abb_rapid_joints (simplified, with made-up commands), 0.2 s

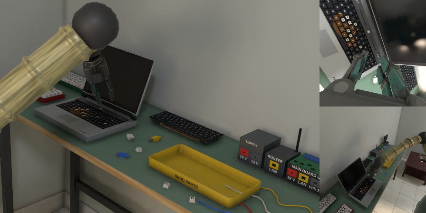R joints 133 11 64 106 106 55 16, 678 179 128, 37 16 -92, 89 -34 30, 36. Torso joints 435. Camera 31 -1442 779, 44 82 -37, 89 -45 7
MoveAbsJ [132.7,11.4,63.8,106.1,105.9,55.1,16.4], v10, fine, tool0;
g_MoveTo 35.8;
Set_torso [435.4];

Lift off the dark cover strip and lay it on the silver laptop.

MoveAbsJ [129.3,9.5,66.1,102.2,109.8,58.6,5.0], v150, fine, tool0;
